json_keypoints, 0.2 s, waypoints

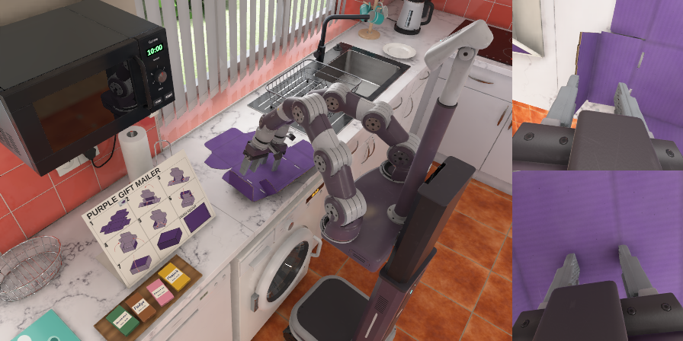R 538 -3 928, 0 31 -95, 100 -1 0, 55. L 506 165 1033, 15 34 -93, -3 -94 -34, 50. Base. Camera -305 1007 2137, 49 -54 -69, -72 -69 2
{"right": {"points": [538.0, -39.4, 1042.5, 500.9, -2.0, 928.4, 575.8, -3.0, 928.3]}, "left": {"points": [487.5, 124.6, 1144.1, 504.8, 132.2, 1020.5, 506.7, 197.7, 1044.5]}, "base": [0.0, 0.0, 0.000]}

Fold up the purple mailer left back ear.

{"right": {"points": [538.1, -38.9, 1033.7, 500.4, -1.4, 919.8, 575.4, -2.1, 919.4]}, "left": {"points": [489.9, 125.5, 1144.1, 507.1, 132.4, 1020.5, 509.0, 198.0, 1044.0]}, "base": [-0.1, 0.1, 0.000]}
